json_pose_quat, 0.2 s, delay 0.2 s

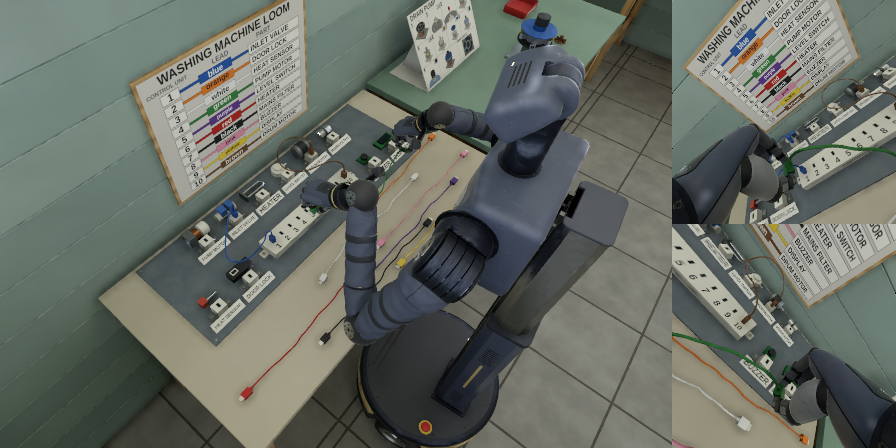R 396 -308 160, -7 -20 -98, 100 -1 -6, 5, tips 15 34 125, 16 62 126, 7 45 63, -10 43 56, -22 42 51. L 453 100 249, 23 1 -97, -97 9 -22, 5, tips 15 -33 124, 15 -61 126, 7 -45 63, -10 -43 56, -22 -42 51. Base. Camera 20 695 1194, 31 -50 -81, -83 -56 3
{"right": {"position": [0.396, -0.308, 0.160], "rotation": [0.048, 0.706, 0.701, -0.094], "gripper": 0.005, "thumb": [0.015, 0.034, 0.125], "index": [0.016, 0.062, 0.126], "middle": [0.007, 0.045, 0.063], "ring": [-0.010, 0.043, 0.056], "little": [-0.022, 0.042, 0.051]}, "left": {"position": [0.453, 0.100, 0.249], "rotation": [0.087, -0.670, 0.734, -0.073], "gripper": 0.005, "thumb": [0.015, -0.033, 0.124], "index": [0.015, -0.061, 0.126], "middle": [0.007, -0.045, 0.063], "ring": [-0.010, -0.043, 0.056], "little": [-0.022, -0.042, 0.051]}, "base": [0.000, 0.000, 0.000]}

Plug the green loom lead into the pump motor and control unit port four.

{"right": {"position": [0.400, -0.243, 0.162], "rotation": [-0.034, 0.695, 0.718, -0.008], "gripper": 0.000, "thumb": [0.016, 0.042, 0.122], "index": [0.017, 0.053, 0.123], "ring": [-0.010, 0.042, 0.056], "little": [-0.021, 0.041, 0.051]}, "left": {"position": [0.475, 0.165, 0.262], "rotation": [-0.011, -0.689, 0.700, -0.186], "gripper": 0.000, "thumb": [0.016, -0.043, 0.121], "index": [0.017, -0.051, 0.123], "middle": [0.007, -0.044, 0.063], "ring": [-0.010, -0.042, 0.056], "little": [-0.021, -0.041, 0.052]}}
